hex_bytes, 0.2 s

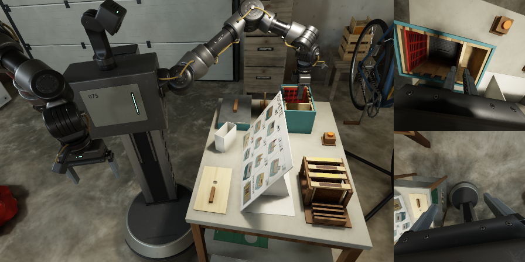R -348 536 472, 0 100 0, -100 0 -9, 110. L 410 672 1006, -1 100 0, -19 0 -98, 18. Base. Camera 846, -7 64 77, 99 10 0

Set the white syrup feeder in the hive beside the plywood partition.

800800800800800800000800800800800800800D66800800866
